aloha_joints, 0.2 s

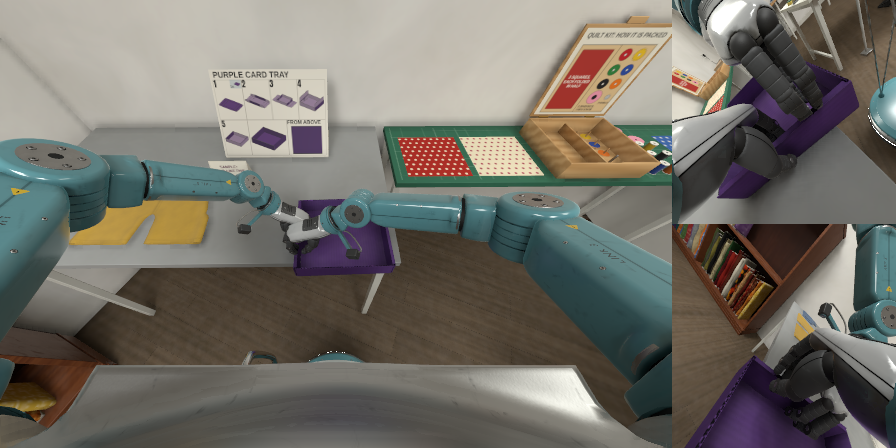R joints 68 16 -96 84 90 -29 -33, 411 97 68, 1 22 -97, 2 97 22, 8, tips 15 35 125, 21 59 126, 4 57 125. L joints 86 27 -124 73 -40 31 103, 482 113 24, 0 2 -100, -4 100 2, 8, tips 15 -37 123, 22 -60 125, 5 -61 124. Torso joints 355. Base. Head 0 55. Camera 122 -1 601, 57 0 -82, 0 -100 0
[1.501, 0.468, -2.167, 1.276, -0.696, 0.535, 1.801, 0.08, 0.015, -0.037, 0.123, 0.022, -0.060, 0.125, 0.005, -0.061, 0.124, 1.191, 0.273, -1.668, 1.458, 1.575, -0.501, -0.583, 0.08, 0.015, 0.035, 0.125, 0.021, 0.059, 0.126, 0.004, 0.057, 0.125, 0.355, 0.000, 0.000, 0.000, 0.000, 0.961]

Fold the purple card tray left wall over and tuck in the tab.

[1.502, 0.468, -2.165, 1.273, -0.695, 0.540, 1.799, 0.04, 0.016, -0.040, 0.122, 0.022, -0.059, 0.124, 0.005, -0.060, 0.124, 1.185, 0.263, -1.680, 1.432, 1.589, -0.505, -0.599, 0.15, 0.015, 0.034, 0.125, 0.021, 0.060, 0.126, 0.003, 0.069, 0.130, 0.354, 0.000, 0.000, 0.000, -0.001, 0.961]
